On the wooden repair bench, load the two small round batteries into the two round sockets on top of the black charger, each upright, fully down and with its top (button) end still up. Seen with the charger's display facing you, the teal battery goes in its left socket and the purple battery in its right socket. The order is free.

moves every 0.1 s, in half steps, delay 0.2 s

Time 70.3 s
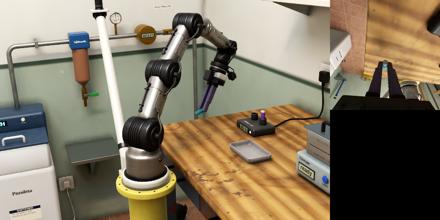C519 R530627618465591476550497413013e513543577

R537480489514506466500
R538482488516506465500
R538486488517506467500
R540490488515506468500
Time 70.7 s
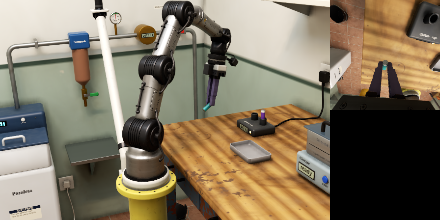C519 R537622616489599489544495411013e506534567

R540490486515506468500
R541488485515506468500
R543490484514506466500
R543492484516506465500
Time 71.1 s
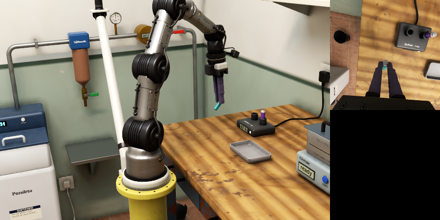C519 R547619613514599501539496408013e500528557

R545494484517506467500
R549496482515508468500
R553500480514508466500
R552504479515506468500
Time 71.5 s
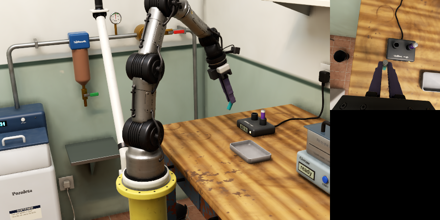C519 R557618609539592511533498406013e496526550

R542504481511504478500
R529504486506502489500
R516502491
R506502498499500498500
